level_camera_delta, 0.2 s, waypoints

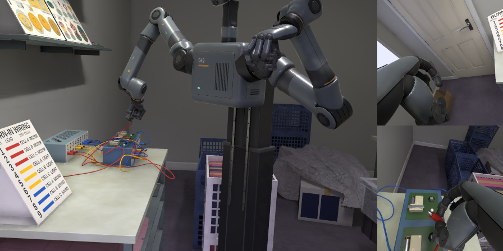R -285 303 1990, -40 91 8, 40 9 91, 0, tips 18 33 108, 25 54 109, 6 45 63, -14 43 57. L 191 10 1059, -16 98 -11, 80 20 56, 10, tips 18 -28 107, 26 -65 109, 6 -44 75, -13 -40 67. Base. Camera 1307, 1 16 99, 100 -4 0

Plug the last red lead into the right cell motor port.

R552527533501501497499t502514493i499488492m500500500r500500501 L500500501500500500501t500500499i500499500m500500500r500499500 B500500500
